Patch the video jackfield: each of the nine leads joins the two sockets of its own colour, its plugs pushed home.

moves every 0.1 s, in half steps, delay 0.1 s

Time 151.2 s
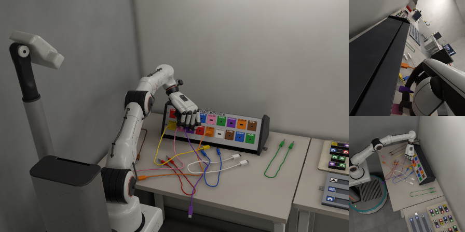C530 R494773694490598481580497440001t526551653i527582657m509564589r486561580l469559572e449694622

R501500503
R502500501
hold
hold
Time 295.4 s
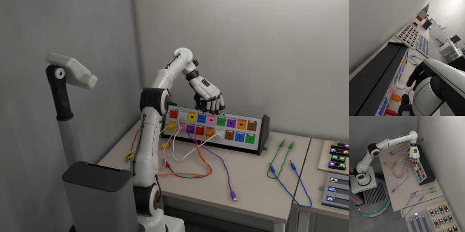C530 R519749691492600501587507450013t524542654i525592657m509562605r486558593l470556584e467683603

R388488488523542483500
R375498488525546483500
R373514487522546486500
R377532489519544490500
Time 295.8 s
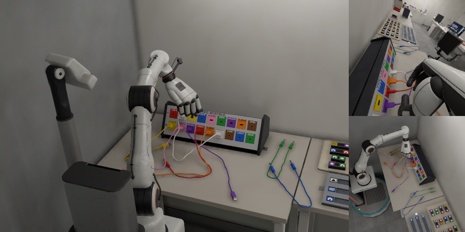C530 R492748689511597521564509423013t524542654i525592657m509562605r486558593l470556584e454676596

R384554491517540489500
R391570491514538490500
R403584493513534492500
R415592494511530493500
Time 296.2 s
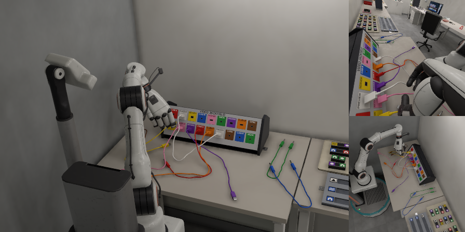C530 R469763688527592527540515410013t524542654i525592657m509562605r486558593l470556584e445679599

R430594494508526494500
R446584496506522494500
R465558496503514497500
R478538496502508501500
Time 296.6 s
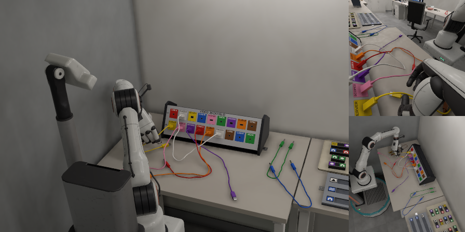C530 R458779688537589526526517405013t524542654i525592657m509562605r486558593l470556584e440684605

R492516497
R499504497501500503500
hold
hold
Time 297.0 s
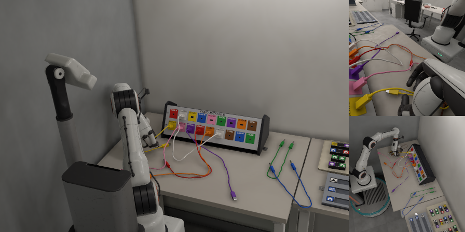C530 R456782687537589526524518405013t524542654i525592657m509562605r486558593l470556584e439686607

R506492500496498499500
R512486502491494497500
R518484504484492497500
R520488505480490495500
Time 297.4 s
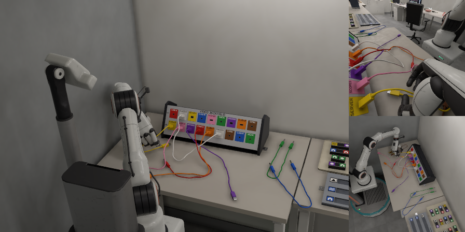C530 R458781688537590523527513405013t524542654i525592657m509562605r486558593l470556584e439687608

R520504505483490494500
R516524503487492495500
R510540501
R504548499499500497500
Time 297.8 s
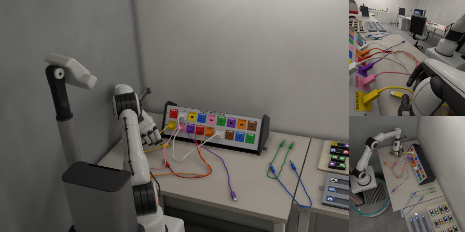C530 R461783689539591514533501406013t524542654i525592657m509562605r486558593l470556584e439692613

R505542498
R508530501
R514514503
R516506503
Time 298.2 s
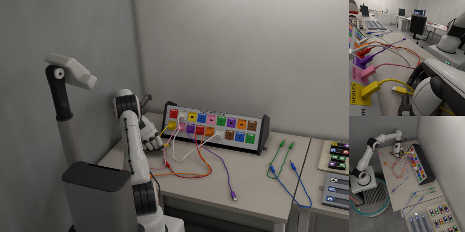C530 R463792689540591514533500406013t524542654i525592657m509562605r486558593l470556584e439696616

R512500502
R508498501
hold
hold
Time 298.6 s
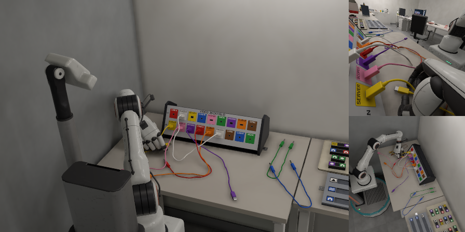C530 R465792690540591514533500406013t524542654i525592657m509562605r486558593l470556584e440696617

hold
Rt500504500i501495500
hold
Ri500495500
Rt500502500i500495500
Rt500502500i500495500
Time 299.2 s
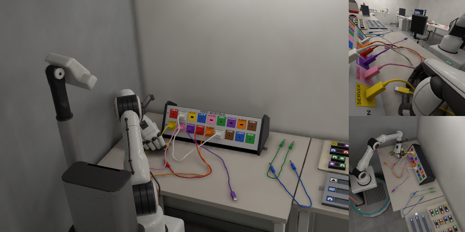C530 R465792690540591514533500406007t524546655i525587657m509562605r486558593l470556584e440696617

Rt500503500i501494500
Rt500503500i501494500
Rt500499500i500499499
Rt500504498i500495497m500500499r500500499l500500499
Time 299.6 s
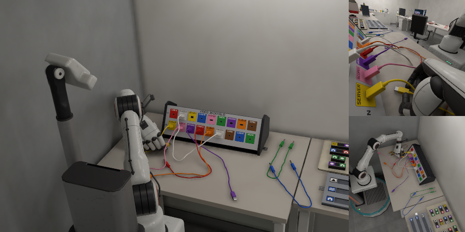C530 R465792690540591514533500406003t524548655i526581658m509562605r486558593l470556584e440696617

Rt501509496i502491495m500499495r500500496l500500496
Rt501512495i502489494l501501496
Ri502489495m500500495r500500496l501501496
Rm500500495r500500496l501501497
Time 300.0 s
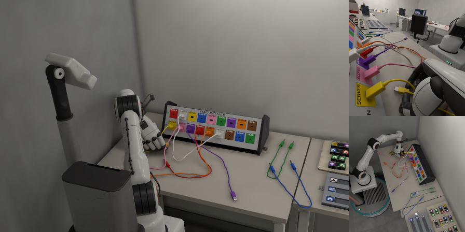C530 R465792690540591514533500406001t525549654i526581657m509561601r486557590l470556580e440696617

Rr500501496l501501497
Rm500500496r500501496l500501497
Rt501511496m500500496r500501496l500501497
hold
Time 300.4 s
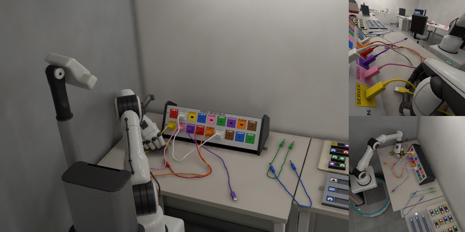C530 R465792690540591514533500406001t524549654i526580657m509561596r486558585l470558577e440696617

Rm500501496r499501496l500501497
hold
Rt501510496i502490495m500501499r500501499
Rt501504498i501497497m500499505r500499503l501498503
